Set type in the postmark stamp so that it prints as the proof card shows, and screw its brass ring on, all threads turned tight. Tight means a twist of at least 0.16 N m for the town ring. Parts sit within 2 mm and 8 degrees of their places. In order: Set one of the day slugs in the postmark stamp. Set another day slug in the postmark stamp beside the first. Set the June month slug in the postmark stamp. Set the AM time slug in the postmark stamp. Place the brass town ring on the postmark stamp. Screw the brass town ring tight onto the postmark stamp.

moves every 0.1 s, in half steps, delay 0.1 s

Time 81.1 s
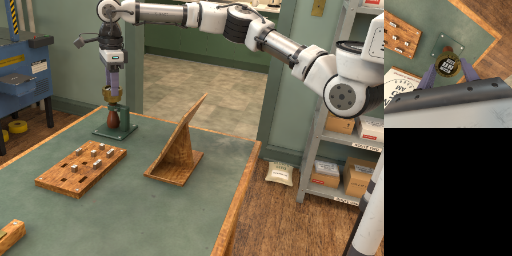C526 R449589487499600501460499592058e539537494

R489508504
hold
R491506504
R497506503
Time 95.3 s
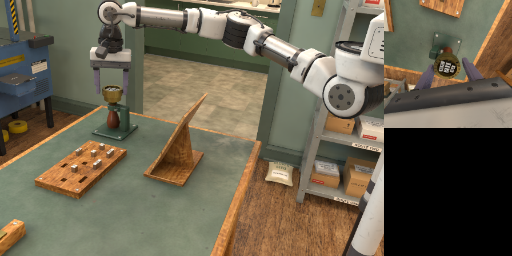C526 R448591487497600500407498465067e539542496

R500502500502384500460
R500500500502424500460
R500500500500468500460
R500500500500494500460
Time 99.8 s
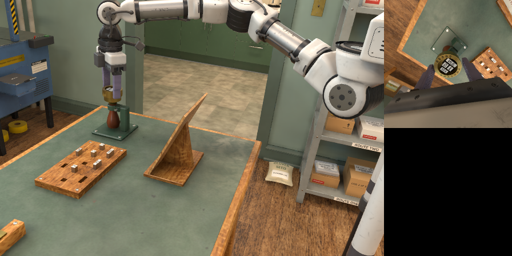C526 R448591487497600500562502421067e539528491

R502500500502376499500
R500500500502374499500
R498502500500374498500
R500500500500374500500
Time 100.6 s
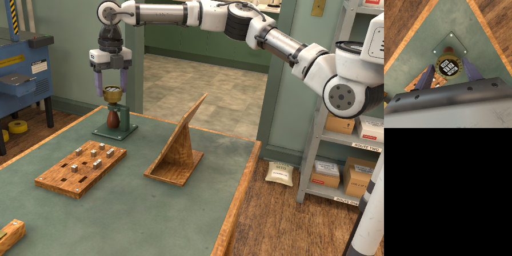C526 R448591487498600500569501573067e539535494

R500500500500374500500
R500500500500374500500
R500502500502376500500
R500500500502376500500
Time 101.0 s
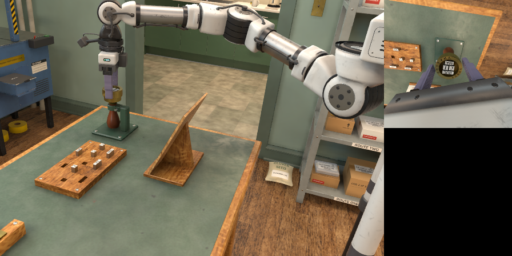C526 R448591487498600500488500599067e539538495

R500500500502376500500
R500500500502374499500
R500502500502374499500
R499500498500374498500
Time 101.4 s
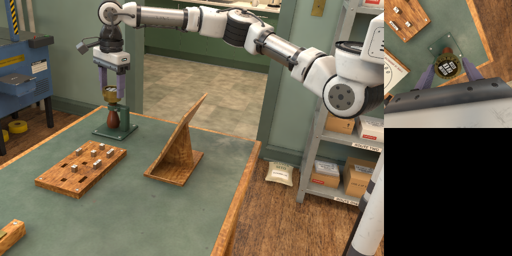C526 R448591487497600501417497555067e539540496

R500500500500376500500
R500500500500376500500
R500500500502376500500
R500500500502374500500
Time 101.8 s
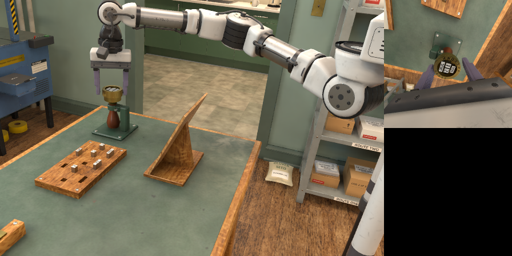C526 R448591487497600500408498461067e539543497

R500500498502382500460
R500500500500424498460
R500500500500468498460
hold
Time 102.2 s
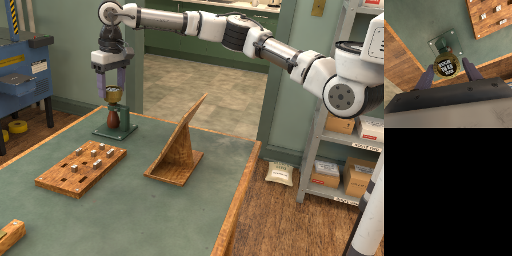C526 R448591487498600500451499413067e539544497

hold
R499500496500500502460
R499500496500500502490
R499500496500500500490
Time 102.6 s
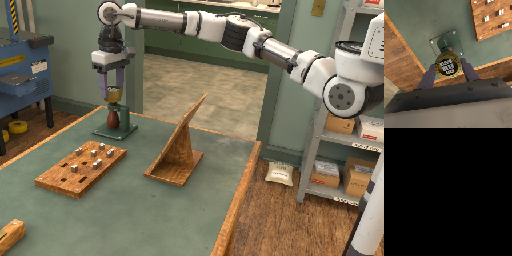C526 R448591487498600501452500412059e539543497

R499500496498500500490
hold
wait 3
R497500495498550501500
R497500495498598501500
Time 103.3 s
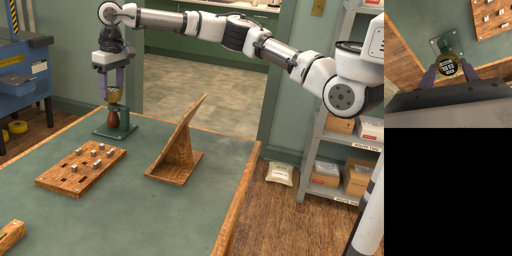C526 R448591487498600501450500413059e539543497

R497500495498624501500
R497500495498626501500e503482497
R497500495498626501500
R497500495497626503500
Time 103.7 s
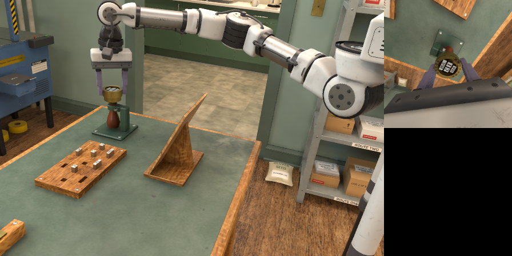C526 R449591487499600501402499479059e539542496

R497500495497626503500
R497500495499628504500
R497500495499628504500
R495500495500626502500
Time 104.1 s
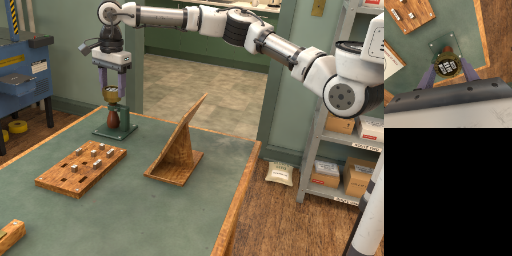C526 R449591487499600501421499561059e539539496

R495500497500626502500
R495500497500628502500
R497500497499628504500
R497500497499626504500
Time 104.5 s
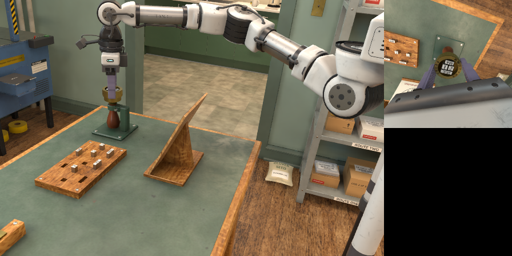C526 R449591487498600501507500600059e539536495

R497500497500626502500
R497500497498628501500
R497500497498628501500
R497500495498626501500
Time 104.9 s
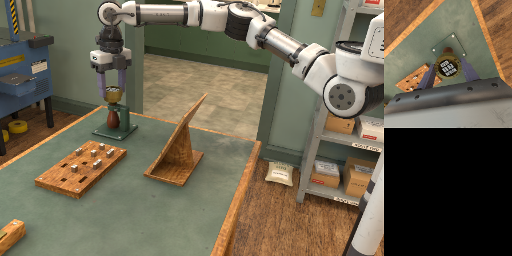C526 R449591487498600501581501559058e540533494

R497500495498626501500
R497500495498626501500
R497500497498628501500
R497500497498628501500
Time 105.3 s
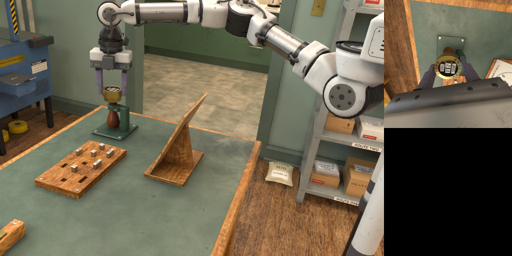C526 R449591487499600501597502476058e539531492

R497500497500626502500
R497500497500618502510
R495500497500578502509
R497500497500534502500
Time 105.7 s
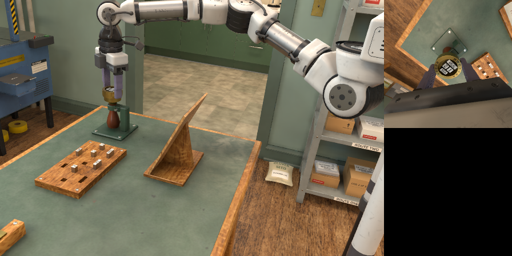C526 R449592487499600501558501418058e539528491

R497500497500508502500
hold
hold
R501498502500492502500
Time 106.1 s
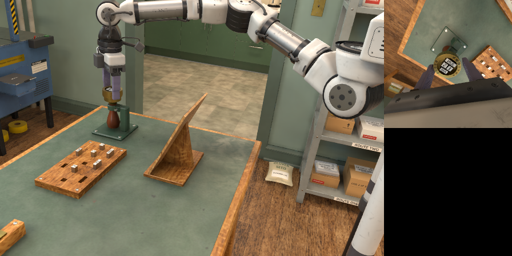C526 R448592486498600501552502415067e539528491

R501500502500452500500
R500500500500406500500
R500502500502380500500
R500500500502374500500
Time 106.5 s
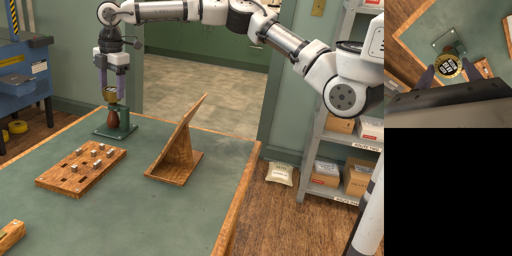C526 R448591487498600500583502444067e539529492

R500500500502372500500
R500500500500372498500
R500500500502372500500
R500500500502372500500
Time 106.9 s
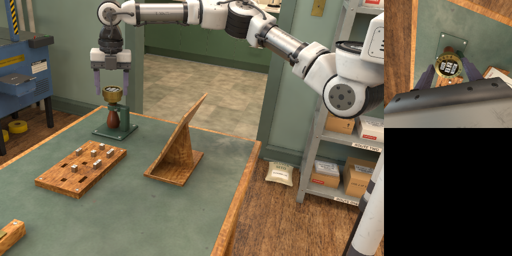C526 R448591487498600500596502529067e540532494

R500500500502374500500
R500500500502374499500
R500500500500372500500
R500500500500380500460
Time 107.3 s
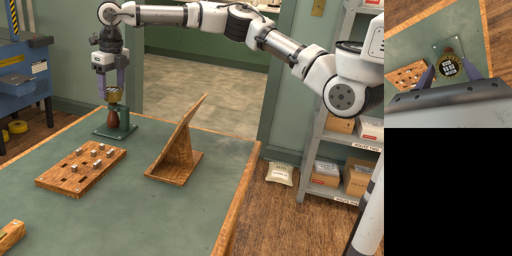C526 R448591487498600500528500596067e539536495

R500500500500422500460
R500500498500468500460
hold
R500500500
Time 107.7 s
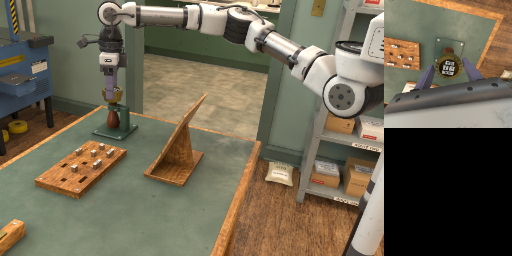C526 R448591487497600500493500600065e539537496

R499500498500500500460
R499500498500500500490
R499500498500500500490
R499500498500500500490
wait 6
R499500498500550500500
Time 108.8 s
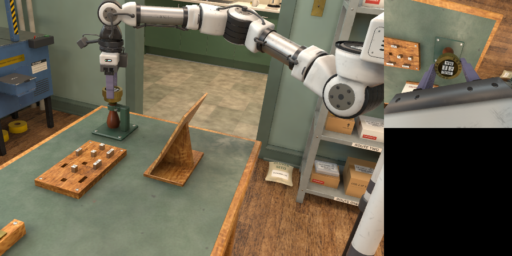C526 R448591487498600500493500600058e539538496

R499500498500600500500
R500500498500626500500e502478492
R500500498498628500500
R500500498498630501500
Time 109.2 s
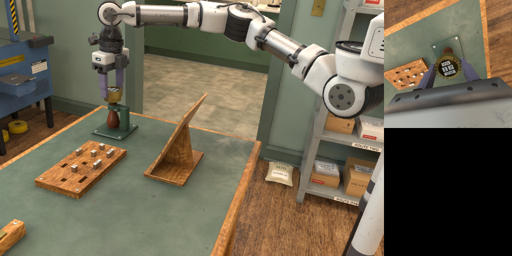C526 R448591487498600501555501584058e540535495

R499500498498630501500
R499500496498630501500
R499500496498630501500
R499500496498630501500
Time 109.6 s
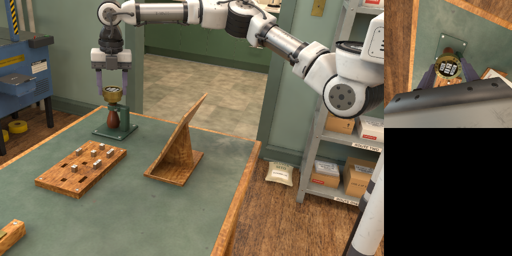C526 R449592487498600501600502510058e540532493

R499500496498630501500
R499500496500630502500
R499500496500622502510
R499500496500580502508
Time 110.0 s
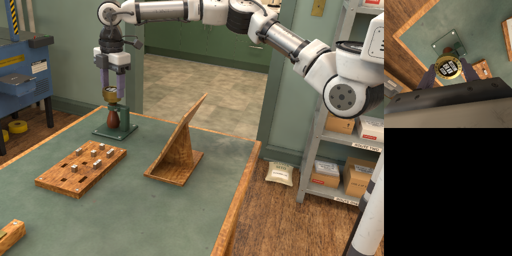C526 R449592487498600501570502429058e540529492

R497500497500534502500
hold
hold
hold
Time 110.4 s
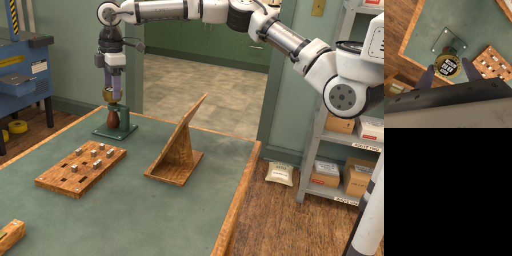C526 R448592486498600500551501414066e539527491

R502500500500492500500
R500500500500454500500
R498500500500412500500
R498500500500386500500
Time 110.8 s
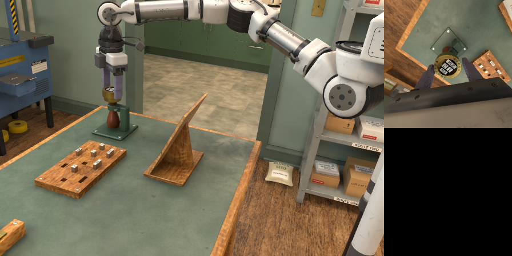C526 R448591487498600500567502426066e540528491

R500500500502380500500
R500500500502380500500
R500502500502380500500
R500500500502380500500
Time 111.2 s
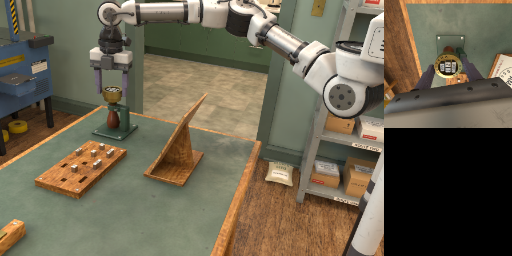C526 R448592487498600501600502499066e540531493

R500500500500378500500
R500500500500380498500
R500500500502380500500
R500500498502380500500
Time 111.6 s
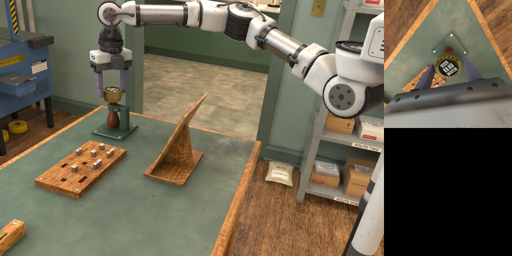C526 R448592487498600500567501574066e540534494

R502500500502380500500
R500500500500380500500
R498502500500386500460
R498500500500426500460
